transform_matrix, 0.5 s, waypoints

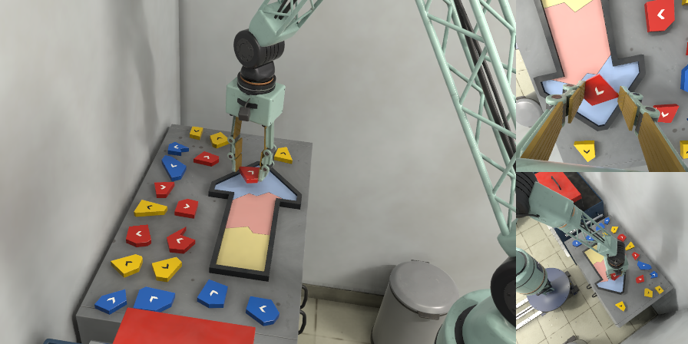R 578 -458 83, 0 -2 -100, 94 -33 0, 64. Base. Camera 469 628 886, 6 -80 -60, -99 -14 8
matrix: 0.329 0.944 -0.004 0.578 0.944 -0.329 -0.025 -0.458 -0.025 0.004 -1.000 0.083; gripper: 0.064
base: 0.000 0.000 0.000

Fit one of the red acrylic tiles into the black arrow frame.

matrix: -0.280 0.960 0.003 0.574 0.960 0.280 -0.022 -0.401 -0.022 -0.004 -1.000 0.076; gripper: 0.056
